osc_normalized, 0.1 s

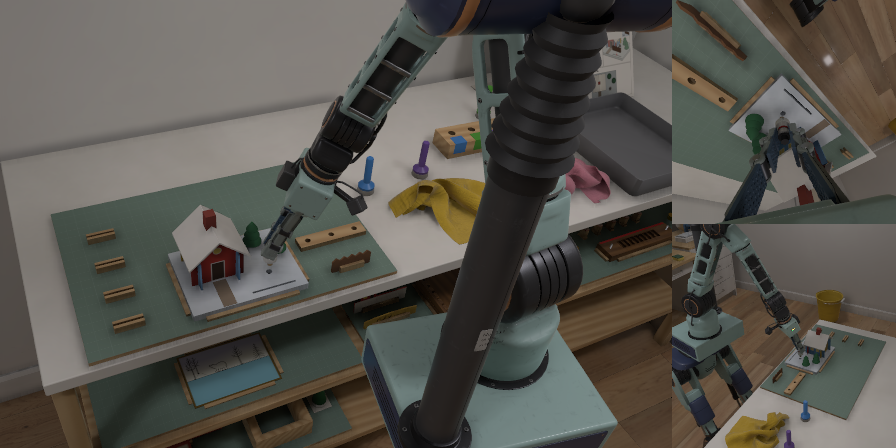R 371 240 90, 13 36 -92, -94 34 0, 18. Base. Camera -451 427 884, 71 -26 -66, -27 -96 8

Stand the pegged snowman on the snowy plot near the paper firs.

[-0.002, 0.001, -0.008, 0.000, 0.000, 0.000, 0.80, 0.000, 0.000, 0.000]
